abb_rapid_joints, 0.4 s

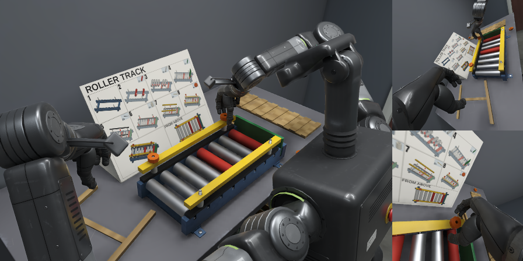R joints 137 32 -102 118 84 -98 113, 476 -122 125, 0 0 -100, 85 -52 0, 53, tips 14 10 124, 23 78 125, 7 78 126, -10 41 66, -21 39 59. L joints 141 87 -75 97 126 -99 -20, 360 401 281, 11 -13 -99, -63 76 -17, 38, tips 15 -20 124, 24 -73 125, 6 -73 125, -10 -40 66, -22 -39 59. Torso joints 144. Base. Camera -89 614 693, 56 -60 -56, -72 -70 2
T_ROB_R: MoveAbsJ [137.0,31.6,-102.0,118.2,84.5,-97.6,112.9], vmax, fine, tool0;
T_ROB_R: g_MoveTo 53.2;
T_ROB_R: Set_thumb [13.9,9.8,124.4];
T_ROB_R: Set_index [23.4,78.2,125.1];
T_ROB_R: Set_middle [6.5,77.9,125.6];
T_ROB_R: Set_ring [-10.0,40.6,65.6];
T_ROB_R: Set_little [-21.4,38.8,59.2];
T_ROB_L: MoveAbsJ [140.6,86.5,-74.8,97.4,126.4,-99.0,-20.2], vmax, fine, tool0;
T_ROB_L: g_MoveTo 38.4;
T_ROB_L: Set_thumb [14.9,-19.9,124.1];
T_ROB_L: Set_index [23.9,-73.4,125.5];
T_ROB_L: Set_middle [6.0,-73.3,125.0];
T_ROB_L: Set_ring [-10.1,-40.1,65.7];
T_ROB_L: Set_little [-21.7,-39.4,59.5];
Set_torso [144.0];
Set_base [0.0,0.0,0.0];

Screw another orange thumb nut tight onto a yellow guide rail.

T_ROB_R: MoveAbsJ [136.8,31.9,-102.1,117.5,84.1,-97.4,112.1], vmax, fine, tool0;
T_ROB_R: g_MoveTo 47.9;
T_ROB_R: Set_thumb [14.8,14.7,123.9];
T_ROB_R: Set_index [23.3,78.1,125.1];
T_ROB_R: Set_middle [6.5,78.0,125.6];
T_ROB_R: Set_ring [-10.0,40.8,65.3];
T_ROB_R: Set_little [-20.9,38.8,59.1];
T_ROB_L: g_MoveTo 38.2;
T_ROB_L: Set_thumb [15.5,-19.7,124.1];
T_ROB_L: Set_middle [6.3,-72.7,125.0];
T_ROB_L: Set_ring [-10.2,-40.1,65.8];
T_ROB_L: Set_little [-21.4,-39.5,59.5];
Set_base [-0.1,-0.3,0.0];
